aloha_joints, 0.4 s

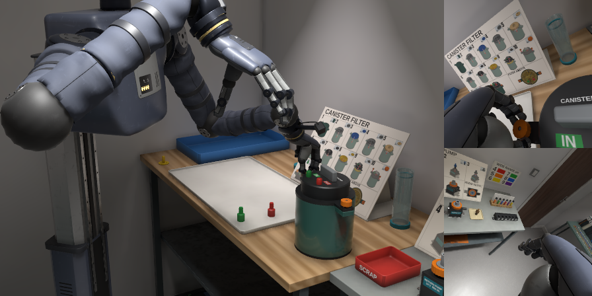R joints 75 68 -43 129 -105 99 -128, 448 -278 1361, 0 0 -100, 100 0 0, 96, tips 15 -12 123, 21 106 124, 4 106 125, -13 107 122, -28 104 102. L joints 11 32 -21 114 -3 -109 85, 459 336 1035, 0 0 -100, -41 -91 0, 24, tips 14 -25 124, 24 -64 126, 7 -64 126, -10 -40 66, -21 -39 59. Torso joints 922. Base. Camera 667 -1116 1578, -29 91 -31, 95 31 -1
[0.184, 0.560, -0.374, 1.985, -0.059, -1.899, 1.475, 0.24, 0.014, -0.025, 0.124, 0.024, -0.064, 0.126, 0.007, -0.064, 0.126, -0.010, -0.040, 0.066, -0.021, -0.039, 0.059, 1.308, 1.180, -0.747, 2.252, -1.839, 1.726, -2.226, 1.00, 0.015, -0.012, 0.123, 0.021, 0.106, 0.124, 0.004, 0.106, 0.125, -0.013, 0.107, 0.122, -0.028, 0.104, 0.102, 0.922, 0.000, 0.000, 0.000]

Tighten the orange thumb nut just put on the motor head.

[0.171, 0.595, -0.384, 2.003, -0.026, -1.858, 1.455, 0.06, 0.016, -0.041, 0.122, 0.023, -0.055, 0.124, 0.006, -0.060, 0.124, -0.010, -0.040, 0.062, -0.020, -0.040, 0.055, 1.307, 1.180, -0.747, 2.255, -1.840, 1.726, -2.224, 1.00, 0.015, -0.012, 0.123, 0.021, 0.106, 0.124, 0.004, 0.106, 0.125, -0.013, 0.107, 0.122, -0.028, 0.104, 0.102, 0.923, 0.000, 0.000, 0.000]
